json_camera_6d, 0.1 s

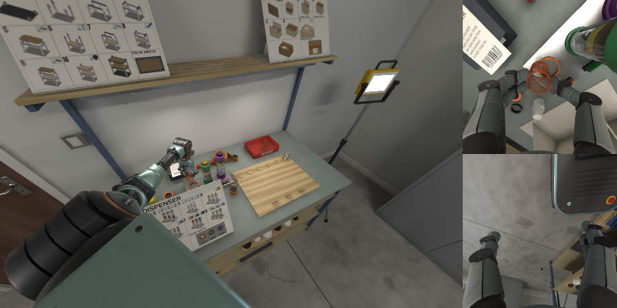R 241 924 563, 11 66 74, -79 -39 47, 126, tips 0 -75 146, 12 74 147, -12 74 147. L -251 119 919, -6 68 73, 94 28 -19, 32, tips 0 25 145, 12 -24 146, -12 -25 147. Base. Head 35 43. Camera 1699, 0 -73 -69
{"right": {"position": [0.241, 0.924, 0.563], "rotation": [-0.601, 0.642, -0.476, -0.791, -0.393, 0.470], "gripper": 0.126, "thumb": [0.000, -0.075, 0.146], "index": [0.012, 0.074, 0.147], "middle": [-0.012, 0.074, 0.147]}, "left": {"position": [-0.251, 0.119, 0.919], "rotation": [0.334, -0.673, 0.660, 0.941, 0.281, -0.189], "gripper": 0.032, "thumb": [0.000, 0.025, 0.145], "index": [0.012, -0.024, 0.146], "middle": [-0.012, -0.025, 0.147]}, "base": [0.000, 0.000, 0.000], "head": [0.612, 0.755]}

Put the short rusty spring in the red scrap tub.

{"right": {"position": [0.241, 0.924, 0.563], "rotation": [-0.601, 0.642, -0.475, -0.791, -0.393, 0.469], "gripper": 0.126, "thumb": [0.000, -0.075, 0.146], "index": [0.012, 0.074, 0.147], "middle": [-0.012, 0.074, 0.147]}, "left": {"position": [-0.280, 0.077, 0.917], "rotation": [0.052, -0.780, 0.623, 0.986, 0.138, 0.090], "gripper": 0.017, "thumb": [0.000, 0.012, 0.141], "index": [0.012, -0.014, 0.144], "middle": [-0.012, -0.014, 0.144]}, "base": [0.000, 0.000, 0.000], "head": [0.610, 0.755]}
